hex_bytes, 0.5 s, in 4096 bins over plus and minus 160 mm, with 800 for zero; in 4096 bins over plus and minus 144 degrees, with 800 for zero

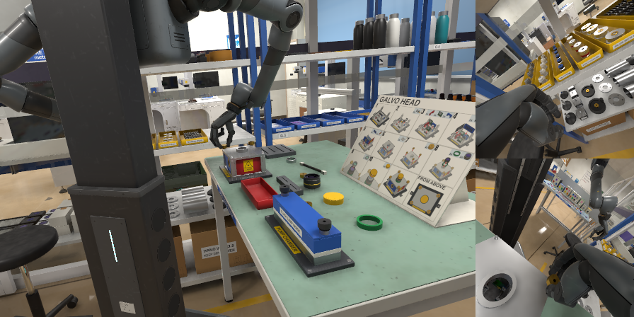R -79 270 1162, 0 100 0, -96 0 -29, 16, tips 16 30 123, 25 62 124, 6 63 124, -13 40 60. L -561 289 1210, 1 100 0, 46 -1 -89, 12, tips 16 -32 123, 25 -61 124, 6 -61 125, -13 -40 67. Base. Camera 377, -2 28 96, 100 8 0

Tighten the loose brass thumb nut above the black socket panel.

7F68197FD7FF7FDB56F907EB75384480D85B81C80085282A7FE81A7E6800800800800800800DEF800800800800800800800800800800800800800800800
